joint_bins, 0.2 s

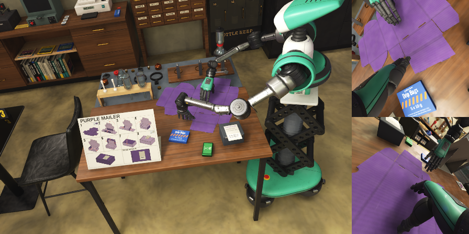R joints 65 27 -80 72 94 -51 -49, 516 -15 822, 0 0 -100, 15 99 0, 96, tips 15 -12 123, 21 106 124, 4 106 125, -13 106 122, -27 102 104. L joints 58 33 -46 55 61 -83 -71, 577 320 848, -1 47 -88, -16 87 46, 30, tips 55 -104 75, 27 -143 97, 4 -154 102, -18 -145 97, -40 -123 85. Torso joints 300. Base. Camera 82 1451 2069, 32 -66 -67, -94 -33 -12

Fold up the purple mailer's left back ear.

128 128 128 128 128 128 128 255 128 128 128 128 128 128 128 128 128 128 128 128 128 128 128 127 128 128 127 128 130 127 79 128 128 128 128 128 128 128 128 128 128 128 128 128 128 128 128 128 128 128
